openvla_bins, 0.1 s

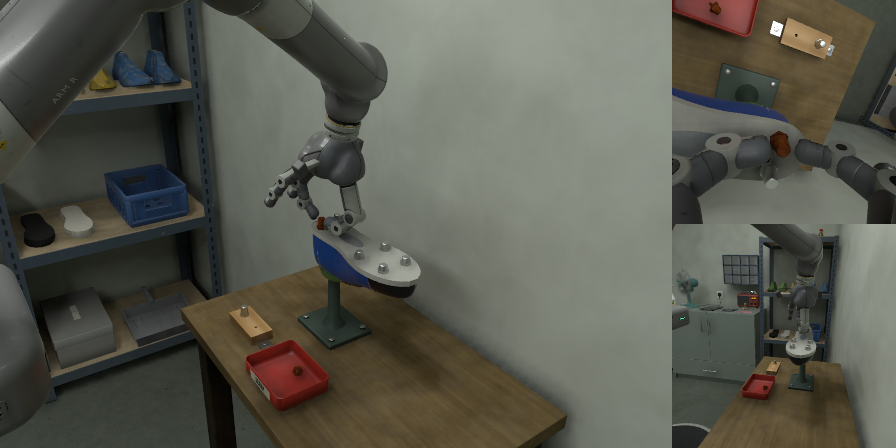R -28 -5 1011, -20 81 55, -73 -50 47, 19, tips 0 -23 158, 30 101 173, 0 19 160, -30 101 173. Camera 644, 0 -91 -41

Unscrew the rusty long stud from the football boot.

128 128 129 129 161 143 32 128 129 128 128 131 125 128 128 128 128 131 126
